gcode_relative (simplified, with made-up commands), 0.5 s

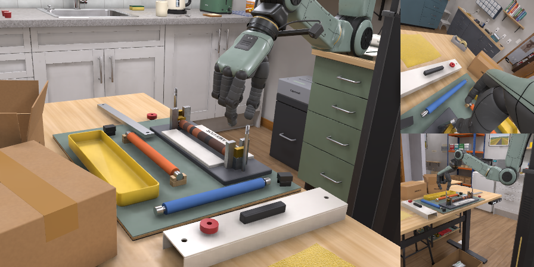R 473 291 151, 2 -4 -100, 77 63 -1, 23, tips 20 26 148, 20 83 150, 8 52 89, -13 49 79. Base. Camera 714 1079 421, -19 -91 -36, -98 18 5

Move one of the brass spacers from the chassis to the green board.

G91 G1 X-13.1 Y-18.8 Z-41.5 A0.0 B-1.0 C-15.6 S20.8
M100 (thumb) -0.2 3.7 0.1
M100 (index) -0.2 2.5 0.2
M100 (middle) 0.2 0.3 -0.1
M100 (ring) 0.0 -0.2 1.0
